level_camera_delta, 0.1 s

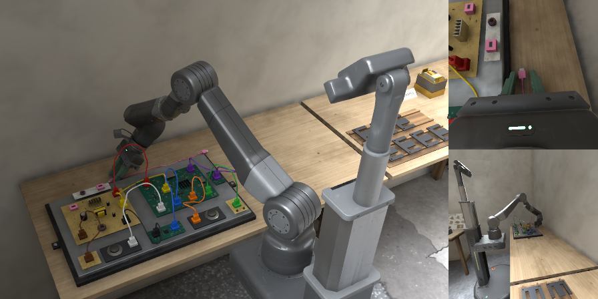R -353 1186 1394, -59 75 -32, -48 0 88, 30. Base. Camera 1206, 1 61 80, 100 -2 0

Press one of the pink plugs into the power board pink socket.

R501502500500500500500 B500500500
